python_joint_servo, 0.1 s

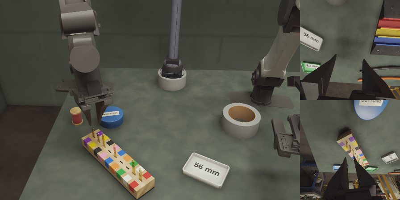R joints 23 0 109 49 87 -9, 353 -172 101, 31 19 -93, -53 85 -1, 20. L joints 1 26 74 81 88 -2, 399 294 116, -1 -3 -100, 5 100 -3, 75. Camera 906 45 583, -80 -11 -59, -14 99 0
right.servo_j([0.405, 0.002, 1.907, 0.862, 1.519, -0.148])
right.gripper.move(0.020)
left.servo_j([0.010, 0.452, 1.291, 1.414, 1.544, -0.042])
left.gripper.move(0.075)

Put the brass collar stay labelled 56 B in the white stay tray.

right.servo_j([0.396, 0.015, 1.892, 0.875, 1.467, -0.278])
